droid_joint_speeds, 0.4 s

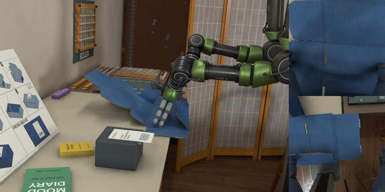R joints 4 -14 111 38 -90 82, 414 -184 845, 21 -5 -98, 2 -100 6, 126, tips 0 -101 128, 12 102 129, -12 102 129. L joints -10 -7 96 38 -67 84, 484 97 800, 35 2 -94, 0 -100 -2, 126, tips 0 103 126, 12 -103 129, -12 -103 128. Torso joints 692. Base. Camera 377 1386 1209, 13 -96 -24, -99 -14 6

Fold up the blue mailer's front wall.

[0.11, -0.21, 0.22, 0.08, 0.00, -0.14, 0.00, 0.000, -0.004, -0.004, 0.000, 0.000, 0.000, 0.000, 0.000, 0.000, 0.00, 0.00, 0.00, 0.00, 0.00, 0.00, 0.00, 0.000, 0.000, 0.000, 0.000, 0.000, 0.000, 0.000, 0.003, 0.003, 0.000, 0.000, 0.000, 0.000]
